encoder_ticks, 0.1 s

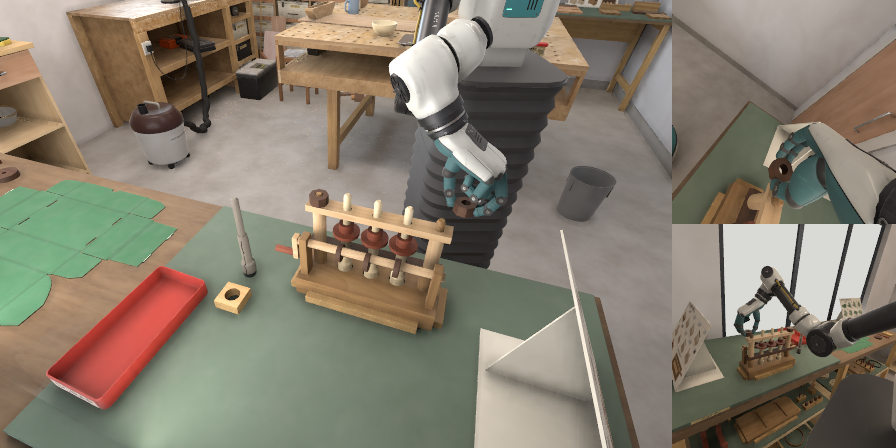R joints 43 12 84 47 -107 -51, 563 -217 256, 1 0 -100, 40 92 0, 27, tips 15 25 124, 23 66 125, 6 67 125, -10 43 56, -22 42 51. Torso joints 447. Base. Camera 1037 -431 607, -76 0 -65, -1 100 1
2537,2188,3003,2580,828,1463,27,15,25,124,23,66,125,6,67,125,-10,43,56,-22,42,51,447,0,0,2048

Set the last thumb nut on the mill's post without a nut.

2595,2221,2923,2615,811,1407,12,15,38,121,22,60,123,6,60,123,-10,42,56,-21,42,51,447,0,0,2048
